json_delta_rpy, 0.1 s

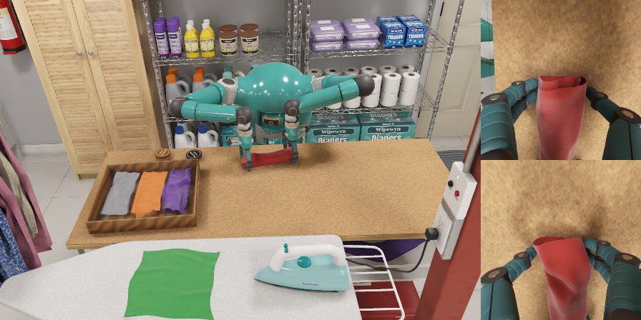R 461 -126 18, 0 0 -100, -97 -24 0, 72, tips 0 -47 146, 12 43 147, -12 42 147. L 404 70 18, 0 0 -100, 97 25 0, 73, tips 0 47 146, 12 -42 147, -12 -44 147. Base. Camera 1958 -6 1102, -81 -8 -58, -6 100 -5

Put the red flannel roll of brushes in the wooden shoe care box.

{"right": {"grip": 0.52, "thumb": {"thumb_x": 0.0, "thumb_y": 1.5, "thumb_z": 0.0}, "index": {"index_x": 0.0, "index_y": -1.4, "index_z": 0.0}, "middle": {"middle_x": 0.0, "middle_y": -1.4, "middle_z": 0.0}}, "left": {"grip": 0.53, "thumb": {"thumb_x": 0.0, "thumb_y": -1.1, "thumb_z": 0.0}, "index": {"index_x": 0.0, "index_y": 1.4, "index_z": 0.0}, "middle": {"middle_x": 0.0, "middle_y": 2.1, "middle_z": 0.0}}}
